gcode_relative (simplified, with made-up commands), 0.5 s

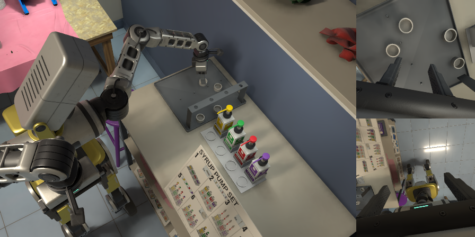R 341 -25 586, 0 0 -100, 0 -100 0, 110. L -25 722 127, 18 9 -98, 70 -71 7, 54. Base. Camera 642 -20 1302, -40 36 -84, 62 78 4

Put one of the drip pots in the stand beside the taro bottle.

T2 G91 G1 X-43.5 Y27.7 Z-41.5 A4.8 B-0.2 C5.4 S53.8
